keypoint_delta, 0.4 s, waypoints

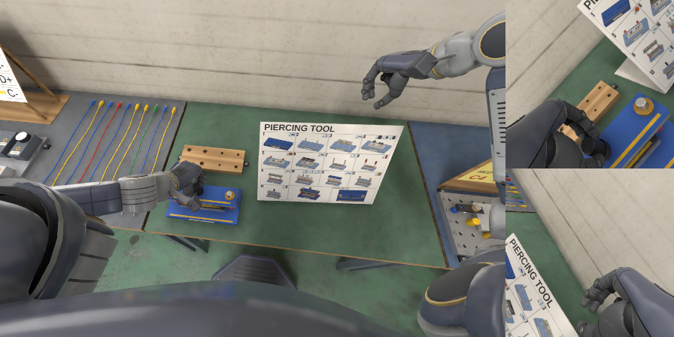R 283 370 380, 0 100 0, -37 0 93, 17, tips 15 31 125, 23 63 125, 6 63 125, -10 40 66, -21 39 60. L -171 607 258, 0 100 0, -36 0 -93, 19, tips 17 -28 124, 24 -62 126, 6 -63 125, -10 -40 58, -22 -40 53. Base. Head 8 62. Camera 764, 0 88 47, 100 0 0

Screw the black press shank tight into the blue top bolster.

R499500500502500496499500504t500500500i500499500m500500500r500500500l500500500 L499499500516500486482500516t499504500i500491500m500493500r500500503l501500502
